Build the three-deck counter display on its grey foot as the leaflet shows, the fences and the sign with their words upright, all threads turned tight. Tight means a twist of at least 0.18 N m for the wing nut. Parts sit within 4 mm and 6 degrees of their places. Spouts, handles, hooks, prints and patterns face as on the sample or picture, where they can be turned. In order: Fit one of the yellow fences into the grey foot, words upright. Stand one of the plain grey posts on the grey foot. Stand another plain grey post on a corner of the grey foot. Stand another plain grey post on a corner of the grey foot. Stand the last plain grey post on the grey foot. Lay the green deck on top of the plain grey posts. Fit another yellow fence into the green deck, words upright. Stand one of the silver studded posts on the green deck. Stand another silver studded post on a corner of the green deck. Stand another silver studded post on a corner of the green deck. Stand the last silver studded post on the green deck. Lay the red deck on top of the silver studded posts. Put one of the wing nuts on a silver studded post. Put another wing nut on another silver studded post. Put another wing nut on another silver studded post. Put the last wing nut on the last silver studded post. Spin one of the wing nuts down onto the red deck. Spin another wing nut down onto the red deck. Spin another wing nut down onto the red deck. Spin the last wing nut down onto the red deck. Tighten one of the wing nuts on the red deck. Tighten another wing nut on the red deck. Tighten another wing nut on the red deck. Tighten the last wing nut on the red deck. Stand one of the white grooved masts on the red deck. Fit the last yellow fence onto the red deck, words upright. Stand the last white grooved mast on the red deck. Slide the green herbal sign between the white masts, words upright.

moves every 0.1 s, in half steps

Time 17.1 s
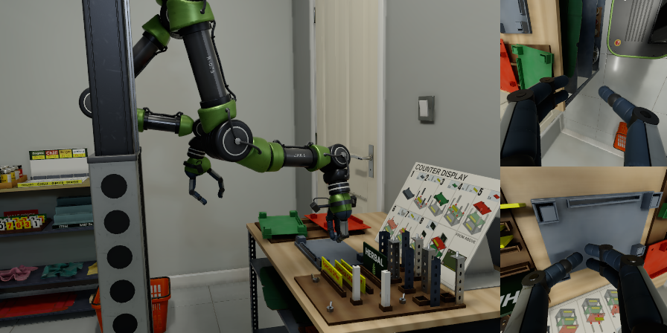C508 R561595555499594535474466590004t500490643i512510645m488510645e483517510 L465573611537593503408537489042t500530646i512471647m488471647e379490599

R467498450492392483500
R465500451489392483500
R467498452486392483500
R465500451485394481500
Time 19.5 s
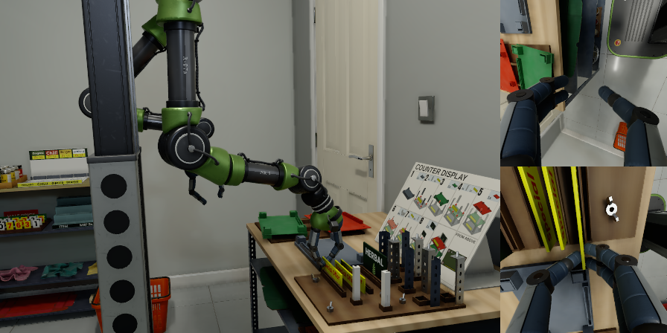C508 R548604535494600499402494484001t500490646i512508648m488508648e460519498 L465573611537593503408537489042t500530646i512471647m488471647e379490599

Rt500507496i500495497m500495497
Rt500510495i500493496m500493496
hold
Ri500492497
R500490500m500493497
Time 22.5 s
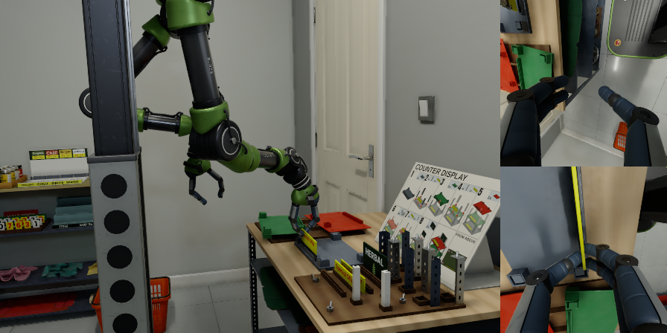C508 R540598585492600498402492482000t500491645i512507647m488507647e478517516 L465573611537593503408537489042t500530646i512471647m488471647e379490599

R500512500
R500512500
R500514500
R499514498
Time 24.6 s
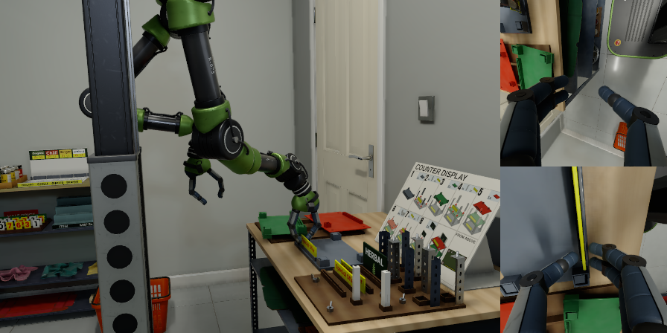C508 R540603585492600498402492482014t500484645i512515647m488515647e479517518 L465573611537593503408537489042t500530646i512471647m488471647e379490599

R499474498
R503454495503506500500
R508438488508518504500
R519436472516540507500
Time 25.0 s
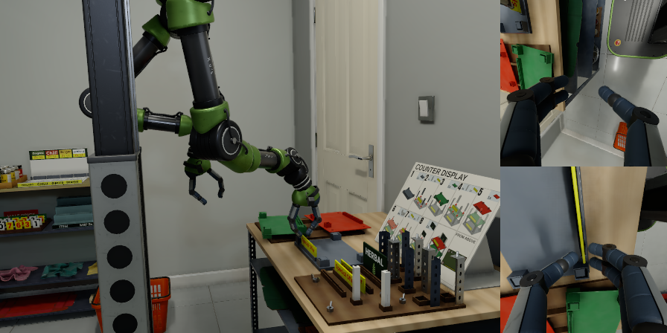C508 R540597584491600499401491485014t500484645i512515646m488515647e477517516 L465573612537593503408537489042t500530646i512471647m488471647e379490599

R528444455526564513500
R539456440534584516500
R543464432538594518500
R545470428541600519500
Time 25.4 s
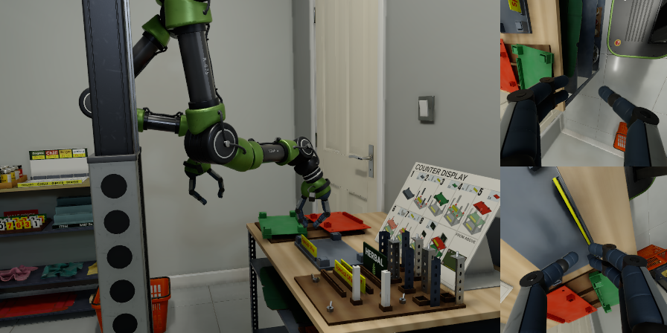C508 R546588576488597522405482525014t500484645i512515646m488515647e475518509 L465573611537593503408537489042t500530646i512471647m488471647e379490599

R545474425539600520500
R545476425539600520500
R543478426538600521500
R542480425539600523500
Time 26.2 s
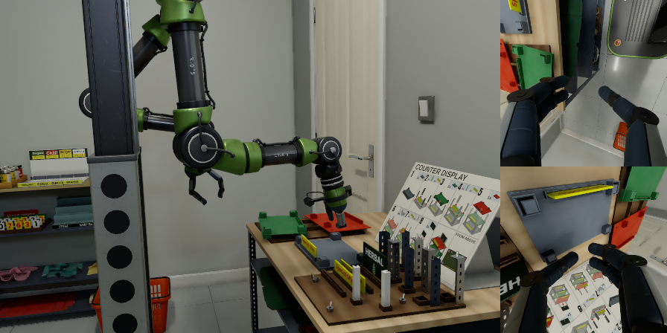C508 R561581552520575563488438577014t500484645i512515646m488515647e467519501 L465573611537593503408537489042t500530646i512471647m488471647e379490599

R541482423543598525500
R538482423544596526500
R539480425547596526500
R539480425550594527500
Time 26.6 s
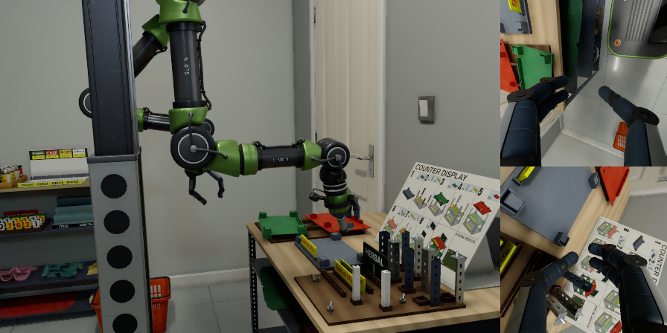C508 R569577539547563562537422551014t500484645i512515646m488515647e464519500 L465573611537593503408537489042t500530646i512471647m488471647e379490599

R539480425551592528500
R537480424554590529500
R537480424557590529500
R537482424559588529500
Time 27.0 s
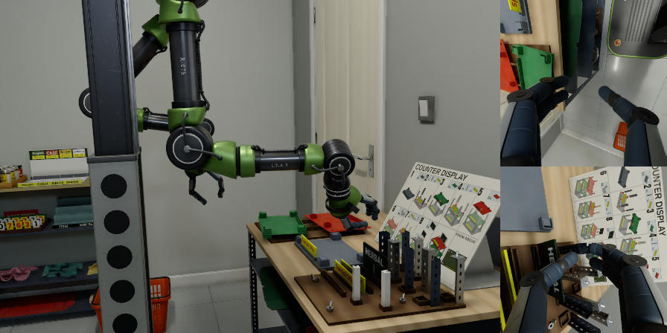C508 R576574526568555549564423498014t500484645i512515646m488515647e464519501 L465573611537593503408537489042t500530646i512471647m488471647e379490599

R537482424561588528500
R535482426564586528500
R535484426565584527500
R535486426570580526500
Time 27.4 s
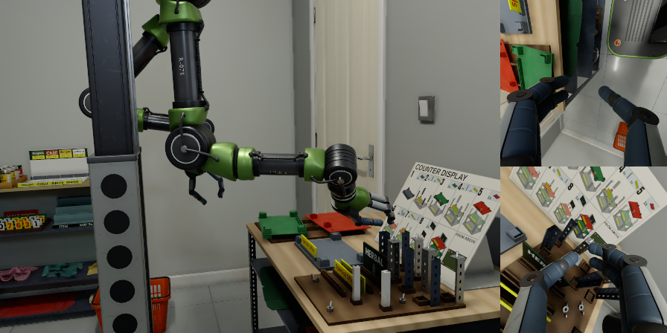C508 R582571513580552531559446440014t500484645i512515646m488515647e465519501 L465573611537593503408537489042t500530646i512471647m488471647e379490599

R533490427571578525500
R532498431572574522500
R527514437566566518500
R521530450553552514500
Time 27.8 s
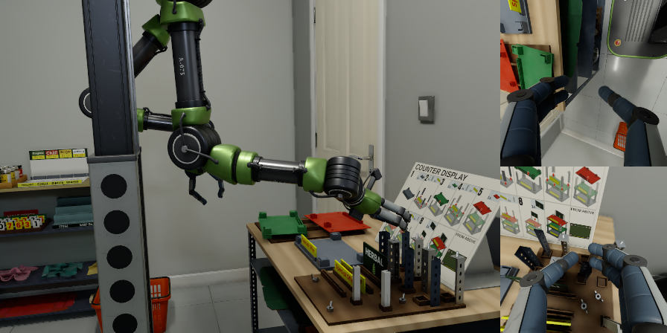C508 R588570500583554517529485405014t500484645i512515646m488515647e467519500 L465573611537593503408537489042t500530646i512471647m488471647e379490599

R512542470532530508500
R506540488514514504500
R500528497
R500512500
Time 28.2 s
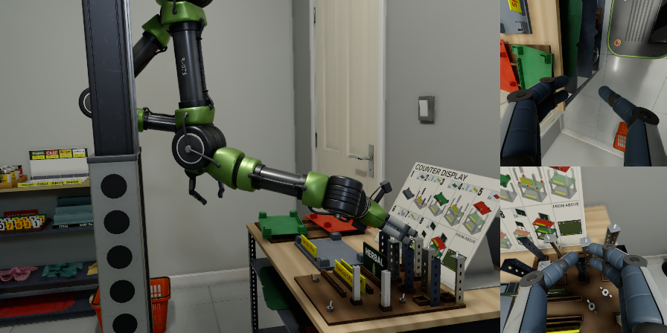C508 R590577496583555513516500401014t500484645i512515646m488515647e469519500 L465573611537593503408537489042t500530646i512471647m488471647e379490599

hold
hold
hold
R499508498502496499500
R499520498503492500500t500504500i500497500m500495499
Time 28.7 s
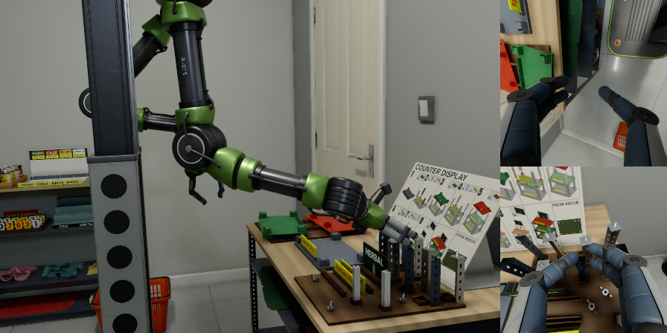C508 R589577496583555514516500401014t500484645i512515646m488515647e470519499 L465573611537593503408537489042t500530646i512471647m488471647e379490599

R499534498503492500500i500496500m500494499
R500544500t500505500m500494500
R500550500t500505500i500496500m500495500
R499550498t500505500i500496500m500496500
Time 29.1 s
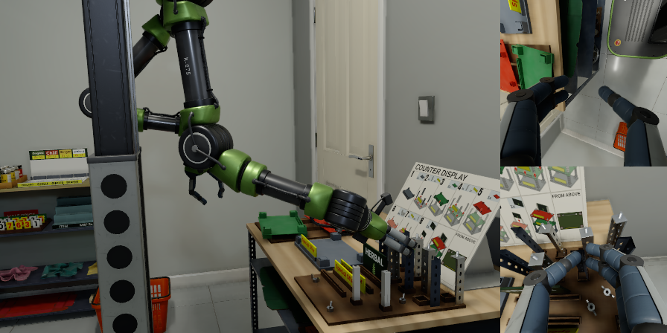C508 R589584496582554517520501402004t500489645i512511646m488509647e474519498 L465573611537593503408537489042t500530646i512471647m488471647e379490599

R500534500t500505500i500496500m500495500
R500518500t500499500i500496500m500499500
Rt500503499i500499500m500498499
Rt500508496i500496498m500494497
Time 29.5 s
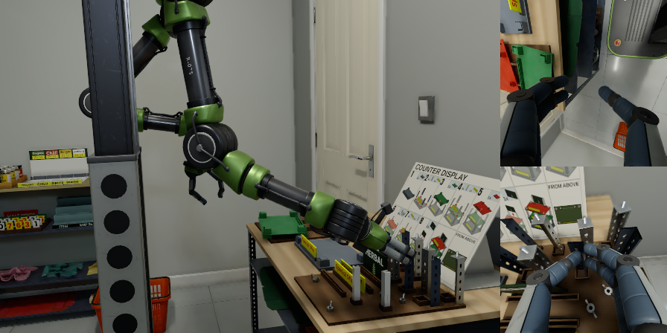C508 R590589496582554517520501402001t500490646i512508647m488507647e476519497 L465573611537593503408537489042t500530646i512471647m488471647e379490599

Rt500513494i500493497m500491496
R501500502t500513494i500491496m500490496
Rm500489495
hold
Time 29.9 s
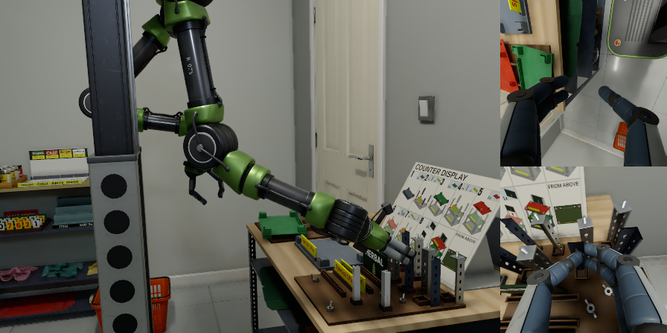C508 R590589496582555517520501402000t500492645i512508646m488507647e476519497 L465573611537593503408537489042t500530646i512471647m488471647e379490599

hold
R500482500
R500460500
R500432503
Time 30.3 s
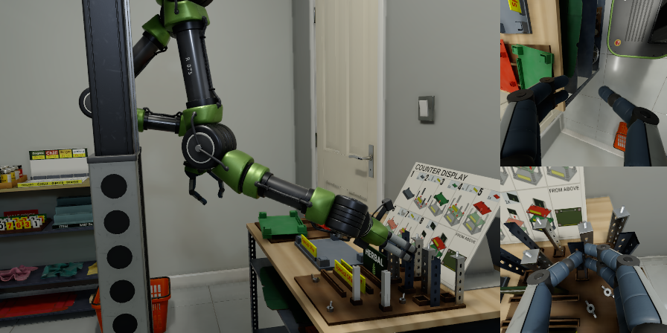C508 R590586496582555517520501402000t500492645i512508646m488507647e475519497 L465573611537593503408537489042t500530646i512471647m488471647e379490599

R499412511
R502390524496502495500
R505372542494502492500
R508372568492504491500
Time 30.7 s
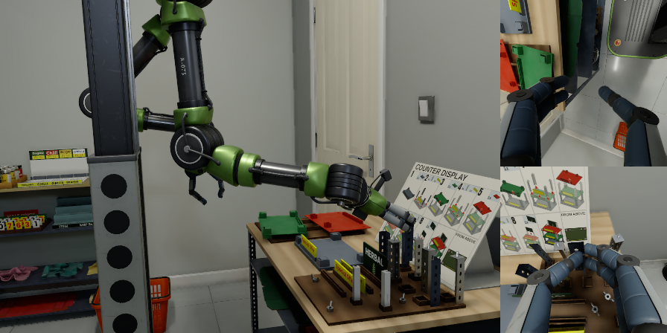C508 R591567501583553515519498402000t500492645i512508646m488507647e468519500 L465573611537593503408537489042t500530646i512471647m488471647e379490599

R507384592497504490500
R493420619503504495500
R477454634509502498500
R461492642513500503500
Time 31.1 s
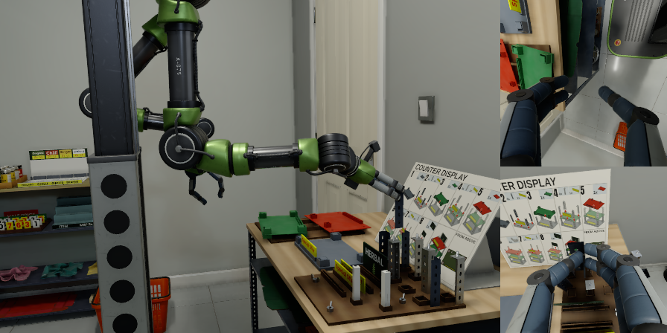C508 R590554520585551513516499401000t500492645i512508646m488507647e460519501 L465573611537593503408537489042t500530646i512471647m488471647e379490599

R451520640511498504500
R446552628507498505500
R445580614501498504500
R452600587495498504500
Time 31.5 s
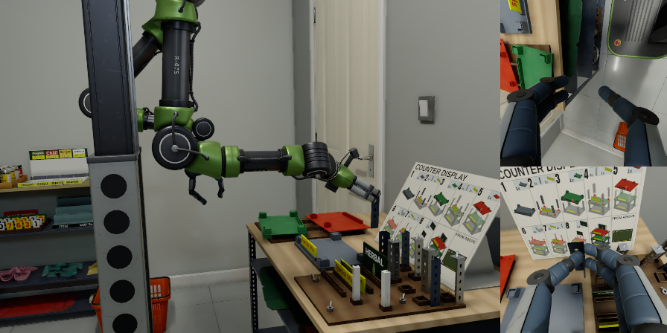C508 R581563542583553515516503401000t500492645i512508646m488507647e455518499 L465573611537593503408537489042t500530646i512471647m488471647e379490599

R461608563494498502500
R476594534496498501500
R488572517
R497542505
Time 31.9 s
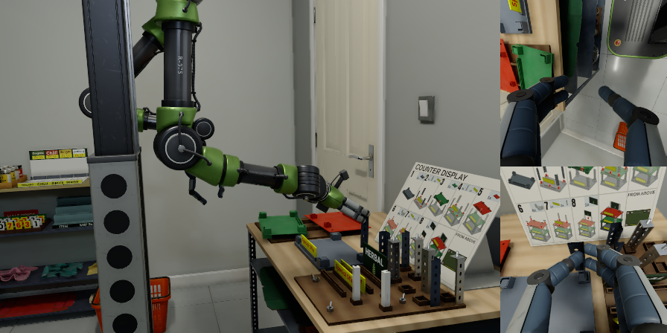C508 R577578548583554514517500401000t500492645i512508646m488507647e456519498 L465573611537593503408537489042t500530646i512471647m488471647e379490599

hold
hold
hold
hold
R499502498497500500500
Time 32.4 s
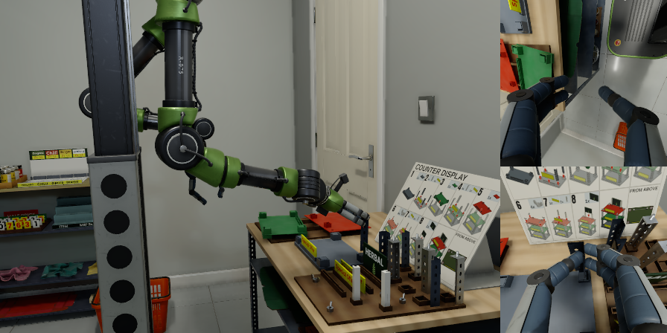C508 R577580548583554515517500402000t500492645i512508646m488507647e457519498 L465573611537593503408537489042t500530646i512471647m488471647e379490599

R502506499492498499500
R502510499489498499500
R502510499490498498500
R500512500
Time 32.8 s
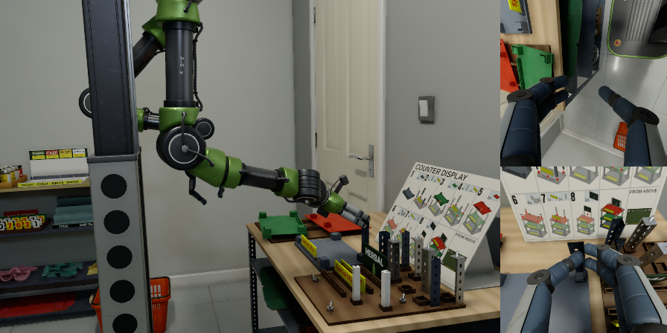C508 R578581548583554512518495402000t500492645i512508646m488507647e458519498 L465573611537593503408537489042t500530646i512471647m488471647e379490599

R499512498
R497514500
R499514498
R500514500
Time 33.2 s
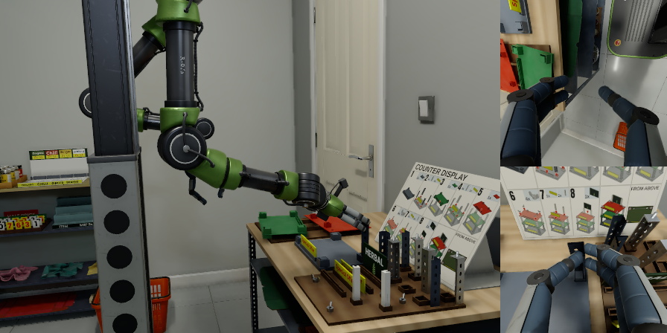C508 R577584548583554512518494402000t500492645i512508646m488507647e459519498 L465573611537593503408537489042t500530646i512471647m488471647e379490599

R500514500
R500514500
R500514500
R500514500
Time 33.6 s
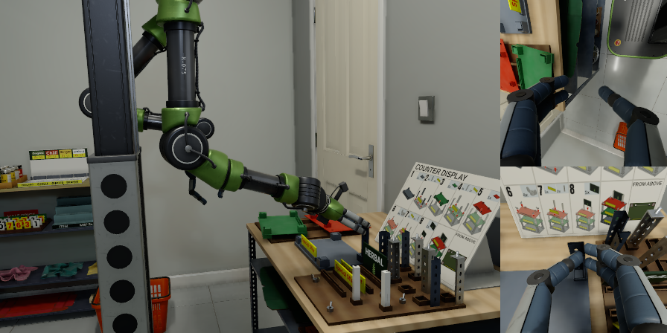C508 R577586548583554512518494402000t500492645i512508646m488507647e460519499 L465573611537593503408537489042t500530646i512471647m488471647e379490599

R500514500
R499510498
hold
R499502498t500511495i500490495
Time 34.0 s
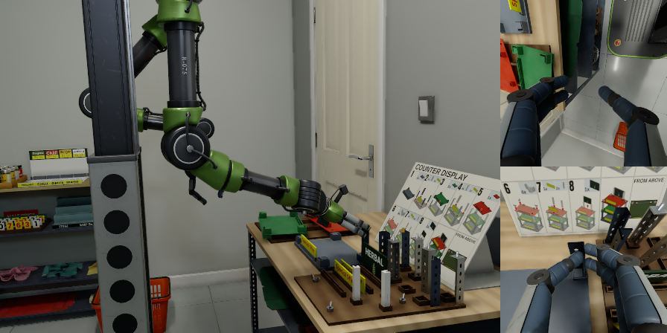C508 R577588548583554512518494402000t500492645i512508646m488507646e461519499 L465573611537593503408537489042t500530646i512471647m488471647e379490599

hold
hold
R500502500t500505498i500495498m500495498
Rt500501500i500500501m500500501
Rt500498500i500502500m500502500
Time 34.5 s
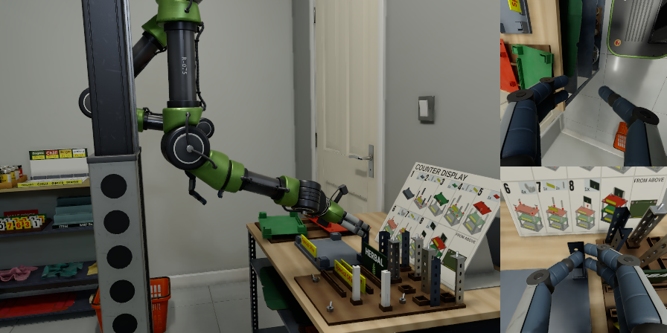C508 R577588548583554512518494402000t500492645i512509647m488508647e461519499 L465573611537593503408537489042t500530646i512471647m488471647e379490599

Rt500497500i500503500m500503500
Rt500496499i500504499m500504499
Rt500494500i500506500m500507500
Ri500504500
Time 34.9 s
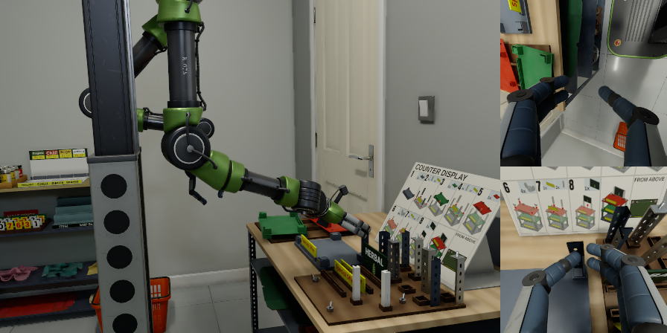C508 R577588548583554512518494402010t500486645i512513646m488513647e461519499 L465573611537593503408537489042t500530646i512471647m488471647e379490599

Rm500504500
Rt500498500i500501500
hold
R500488500t500499500
R500470500
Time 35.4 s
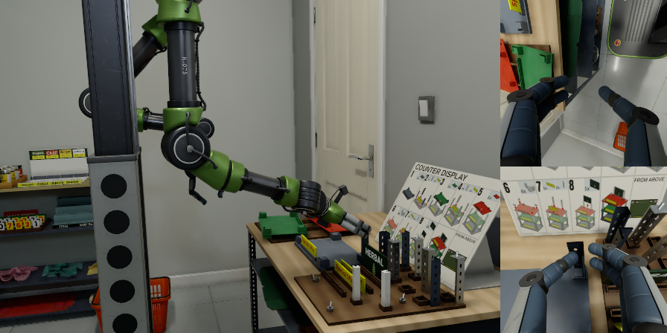C508 R577588548583554512518494402015t500484645i512515646m488515647e461519499 L465573611537593503408537489042t500530646i512471647m488471647e379490599

R499450498
R497434497
R505426478500502503500
R518424442
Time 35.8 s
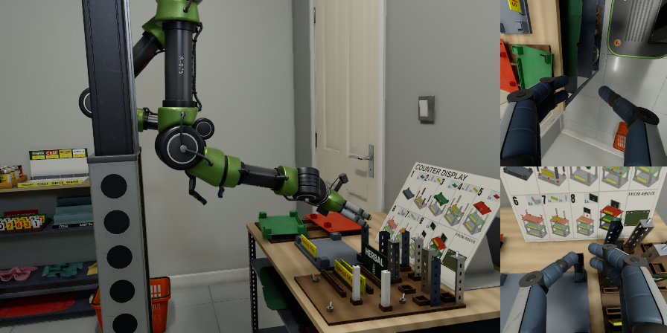C508 R577578547583554512518494402015t500484645i512515646m488515647e457519498 L465573611537593503408537489042t500530646i512471647m488471647e379490599

R533434404501504504500
R545452374501504504500
R551470359
R552480350501504502500
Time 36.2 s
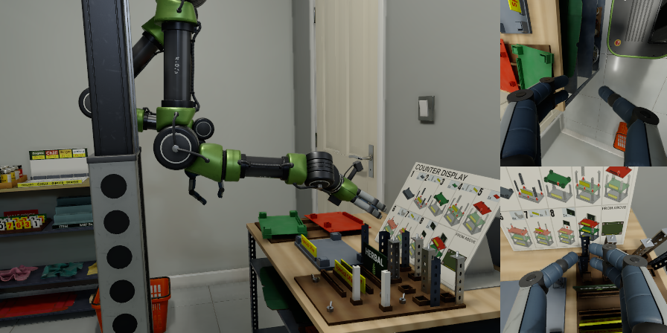C508 R584569529582557511517495402015t500484645i512515646m488515647e457519500 L465573611537593503408537489042t500530646i512471647m488471647e379490599

R551486346
R548490346503502500500
R545494346
R542500345504500499500
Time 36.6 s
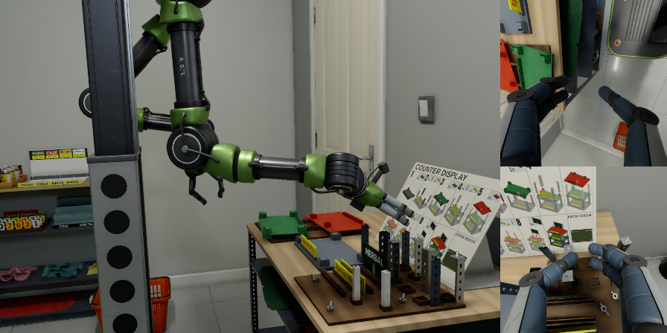C508 R592567503582556512516497401015t500484645i512515646m488515647e467519500 L465573611537593503408537489042t500530646i512471647m488471647e379490599

R537514355504500499500
R530536375504500499500
R521550411503500497500
R511556450502500499500
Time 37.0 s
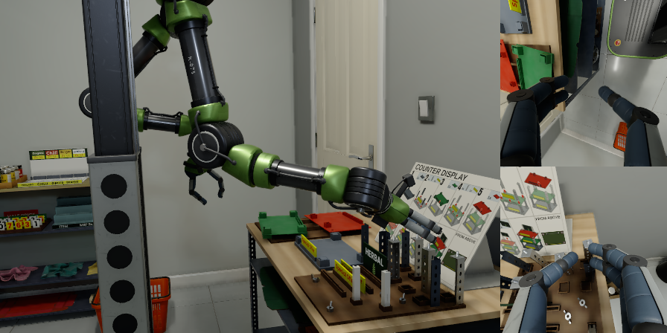C508 R597572481582555514517500401015t500484645i512515646m488515647e480518493 L465573611537593503408537489042t500530646i512471647m488471647e379490599

R502544480
R499526496
hold
hold
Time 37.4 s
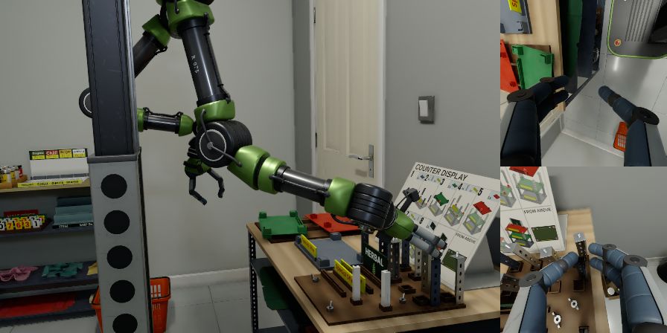C508 R598578478582555514517500401015t500484645i512515646m488515647e484517491 L465573611537593503408537489042t500530646i512471647m488471647e379490599

hold
hold
R497510500500496500500
R497520500502494499500t500503500i500496500m500496500
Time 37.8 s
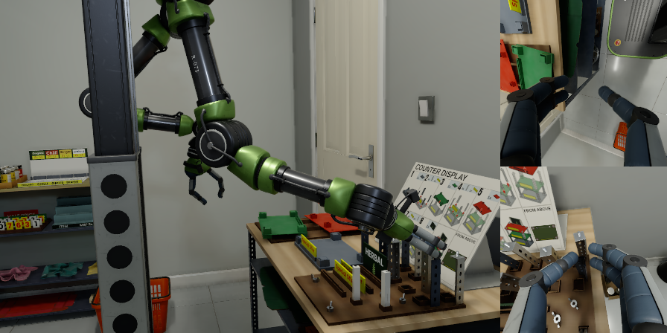C508 R598578478582555515518500402015t500484645i512515646m488515647e484517491 L465573611537593503408537489042t500530646i512471647m488471647e379490599

R497532500502494499500t500504500m500495500
R497542500i500496500m500495500
R497548500t500504500i500495500m500495500
R498548501t500504500m500495500
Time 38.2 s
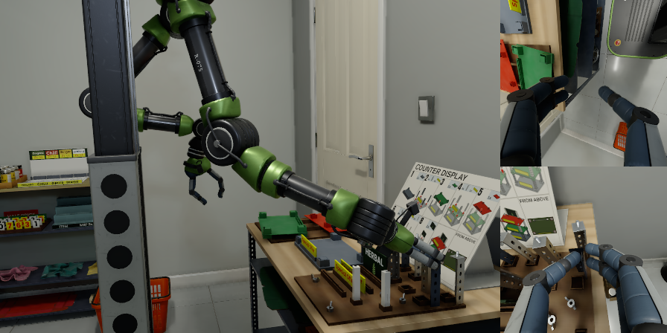C508 R597586478582554517520501402005t500488645i512510646m488510647e488516489 L465573611537593503408537489042t500530646i512471647m488471647e379490599

R498534501t500504500i500495500m500495500
R501516502t500504500i500495500m500495500
Rt500501499i500499499m500498499
Rt500506497i500496498m500495497
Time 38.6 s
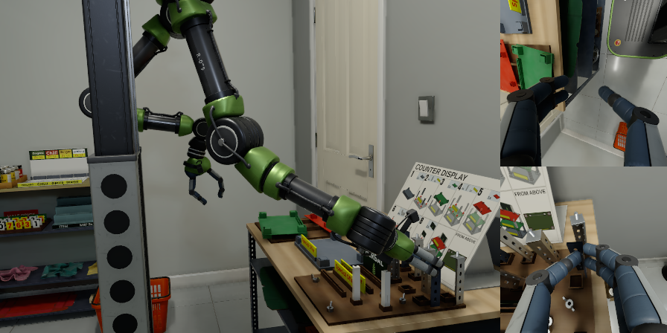C508 R598589478582554517520501402000t500490645i512507647m488507647e490515487 L465573611537593503408537489042t500530646i512471647m488471647e379490599

Rt500511494i500493496m500492495
R500500500t500512494i500492496m500491495
Rt500511495m500491496
hold
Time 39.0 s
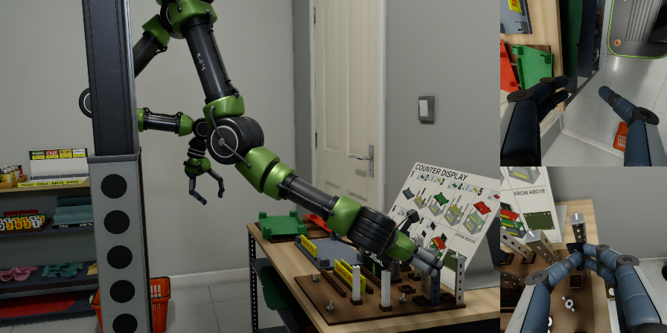C508 R598589478582554517520501402000t500491644i512507646m488507646e490515487 L465573611537593503408537489042t500530646i512471647m488471647e379490599

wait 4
R500498503
hold
hold
hold
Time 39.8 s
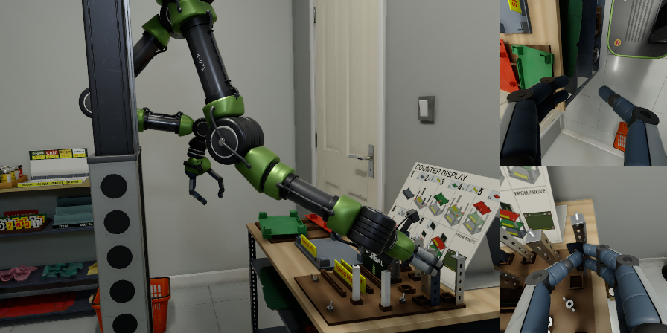C508 R598589478582554517520501402000t500491644i512507646m488507646e490515487 L465573611537593503408537489042t500530646i512471647m488471647e379490599

R497480500
R496460501498498501500
R488444507493482501500
R476442514485464497500
